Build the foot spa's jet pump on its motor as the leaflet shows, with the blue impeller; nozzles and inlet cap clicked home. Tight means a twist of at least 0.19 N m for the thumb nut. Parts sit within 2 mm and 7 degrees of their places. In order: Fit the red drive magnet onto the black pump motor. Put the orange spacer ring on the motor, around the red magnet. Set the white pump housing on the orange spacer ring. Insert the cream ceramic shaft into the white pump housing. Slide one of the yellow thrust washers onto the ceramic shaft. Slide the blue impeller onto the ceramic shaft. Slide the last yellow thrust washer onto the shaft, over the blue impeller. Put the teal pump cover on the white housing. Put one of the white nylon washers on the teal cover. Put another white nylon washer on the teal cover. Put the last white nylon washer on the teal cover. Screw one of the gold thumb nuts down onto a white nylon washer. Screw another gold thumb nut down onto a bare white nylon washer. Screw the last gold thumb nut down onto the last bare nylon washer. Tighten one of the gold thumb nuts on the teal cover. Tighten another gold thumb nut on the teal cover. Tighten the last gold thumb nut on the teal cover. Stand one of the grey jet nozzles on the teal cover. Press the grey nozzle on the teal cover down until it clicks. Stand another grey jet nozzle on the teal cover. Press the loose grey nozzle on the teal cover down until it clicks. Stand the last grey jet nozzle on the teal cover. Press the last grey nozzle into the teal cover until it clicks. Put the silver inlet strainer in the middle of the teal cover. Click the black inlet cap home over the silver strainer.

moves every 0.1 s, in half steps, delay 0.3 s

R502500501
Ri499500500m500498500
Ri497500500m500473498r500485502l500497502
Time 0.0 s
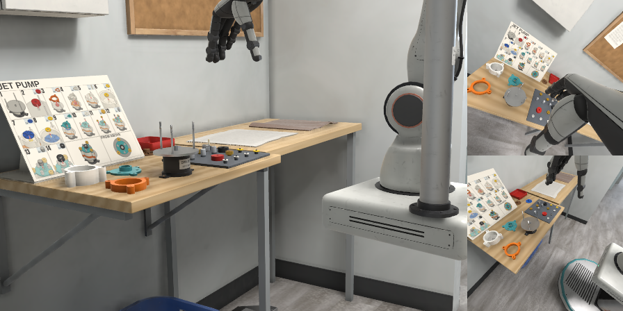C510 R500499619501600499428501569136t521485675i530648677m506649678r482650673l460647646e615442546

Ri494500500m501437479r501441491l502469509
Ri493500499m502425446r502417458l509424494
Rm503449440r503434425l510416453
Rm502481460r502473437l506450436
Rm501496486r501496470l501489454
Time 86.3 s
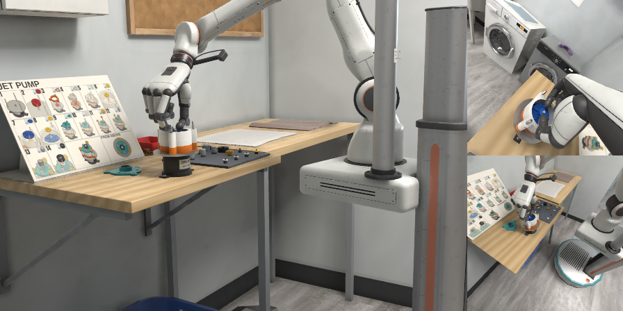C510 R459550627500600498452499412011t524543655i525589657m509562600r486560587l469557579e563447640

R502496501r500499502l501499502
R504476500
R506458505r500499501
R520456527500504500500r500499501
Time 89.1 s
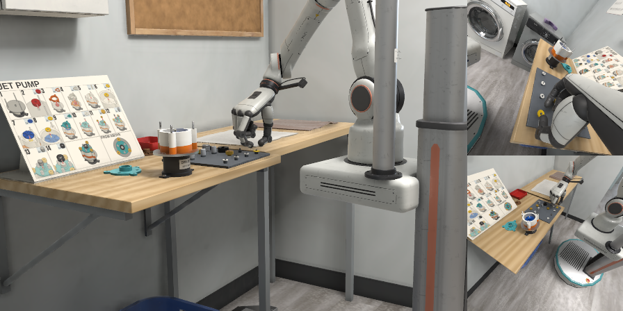C510 R515572688498600497425497434011t524543655i525590657m509562605r486557594l470556584e584443651

R500518500
R500504500502500501500
hold
hold
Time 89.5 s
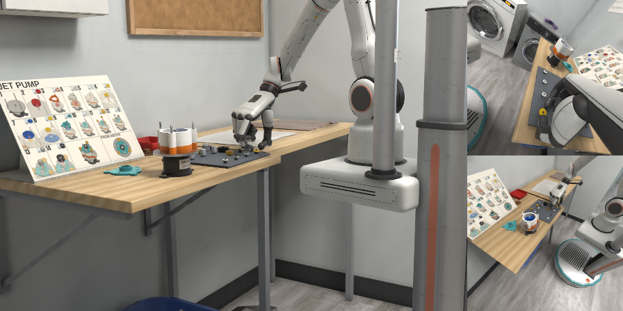C510 R515575688498600497425497434011t524543655i525590657m509562605r486557594l470556584e582444654

Rt500503500i500496500
Rt500505500i500494500
Ri500494500
Rt500503499i501494499
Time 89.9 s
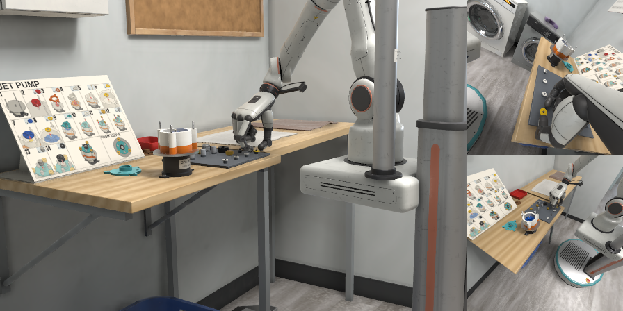C510 R515575688498600498425497434010t524544655i525589657m509562605r486557594l470556584e582443653

Rt500503499i501494499
Rt500498500i500499500
Rt500501499i500498499m500500499r500500499
Rt501503498i501497498m500499495r500500496l501500496
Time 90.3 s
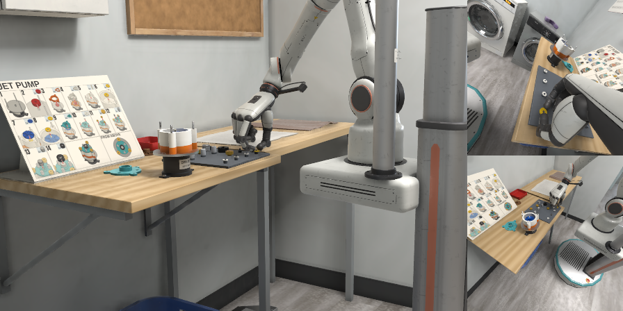C510 R515575688498600498425497434003t524548655i526583657m509562605r486557594l470556584e582443653

Rt501504499i501495498
Rm500500495r500500496l501501496
Rm500500495r500500496l501501496
Rt500505498r500501496
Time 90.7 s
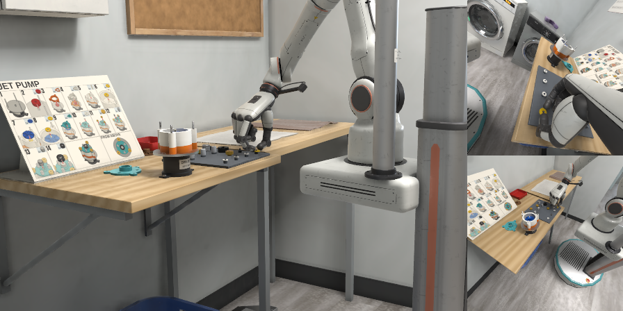C510 R515575688498600498425497434003t525547655i526582657m509561601r486557590l470556581e582443653

Rm500500496r500501496l500501497
hold
Rm500501497r499501497l500501498
hold
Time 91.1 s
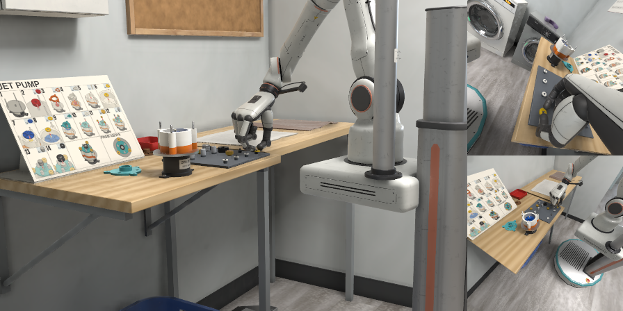C510 R514575688498600498425497434003t524547655i526582657m509561595r486558585l470557577e582443653

Rm500502498r500502498l500501499
hold
R503496499
R501484498
R495472496500498500500
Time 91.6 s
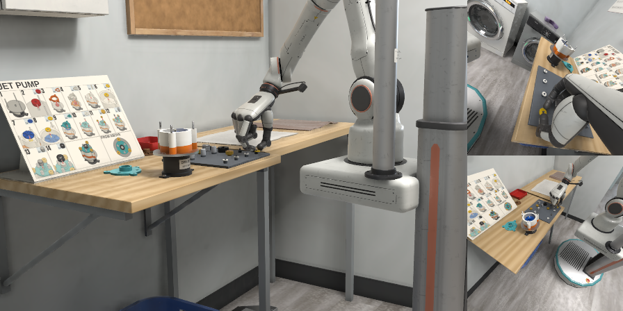C510 R515575688498600498425497434004t524547655i526582657m509563592r486559582l469559574e582443653

R473462478500496500500
R449458458500492500500
R432458446500490500500
R426458441500490500500
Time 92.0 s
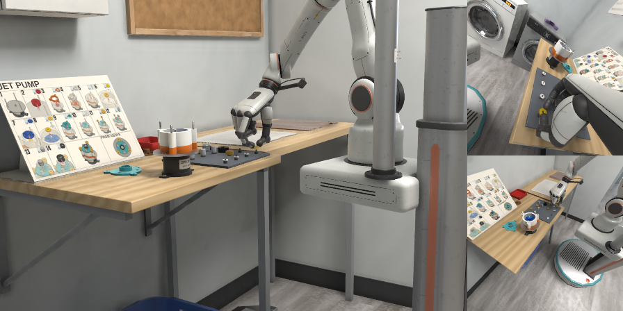C510 R512570686498600498426497433004t524547655i526582657m509564592r486560582l469559574e584442650

R423460438499488502500
R426460437499488502500
R429460434497488501500
R431458430496488503500
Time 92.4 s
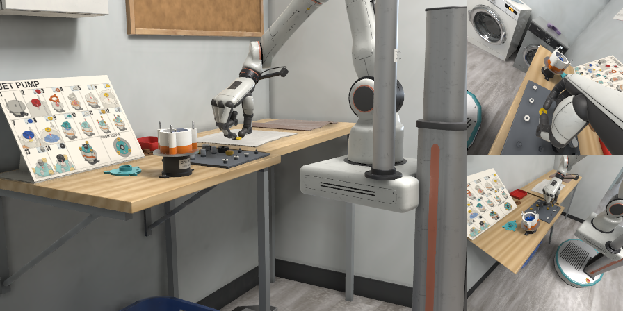C510 R496561674499600499432498427004t524547655i526582657m509564592r486560582l469559574e582442646

R435458427498490504500
R436458424498490504500
R442460422498488504500
R445460419496488503500
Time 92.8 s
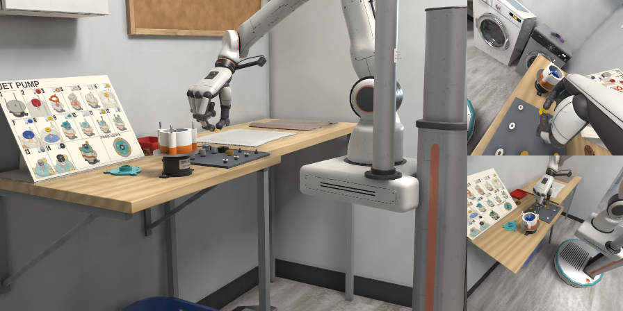C510 R480552659500600499439499421004t524547655i526582657m509564592r486560582l469559574e577443644

R449458416496488503500
R450464417499490502500
R454484423499490502500
R459502432496490503500
